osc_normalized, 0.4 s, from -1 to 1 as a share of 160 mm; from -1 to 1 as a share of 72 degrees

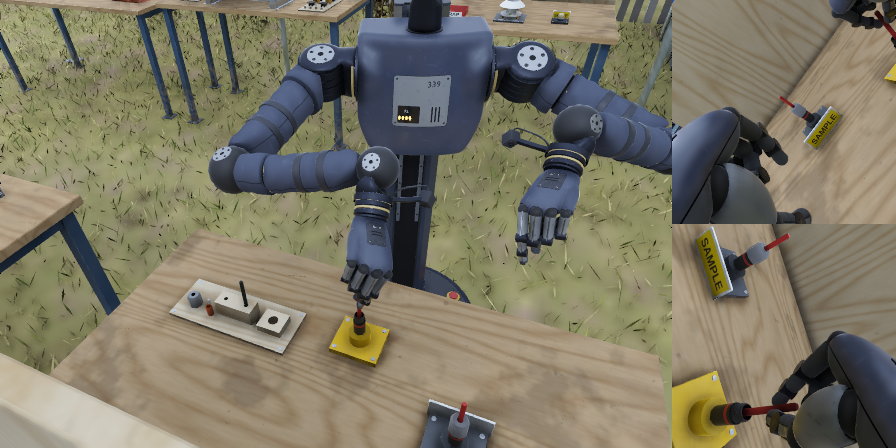R 578 -109 122, 22 -34 -91, 95 29 12, 0, tips 15 38 124, 16 55 125, 7 44 67, -10 40 59, -21 40 53. L 512 168 184, 36 -1 -93, -77 56 -31, 28, tips 15 -17 125, 15 -76 125, 6 -43 74, -10 -40 66, -21 -39 59. Base. Camera 1086 -73 705, -77 -11 -64, -10 99 -4

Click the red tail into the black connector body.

[0.002, -0.001, 0.013, 0.000, 0.000, 0.000, 1.00, 0.000, 0.000, 0.000, 0.000, 0.000, 0.000, 0.000, 0.001, -0.019, 0.000, 0.006, -0.008, -0.003, 0.008, -0.014, 0.000, 0.000, 0.000, 0.000, 0.000, 0.000, 0.42, 0.000, 0.000, 0.000, 0.000, 0.000, 0.000, 0.000, 0.000, 0.000, 0.000, 0.000, 0.000, 0.000, 0.000, 0.000, 0.000, 0.000, 0.000]
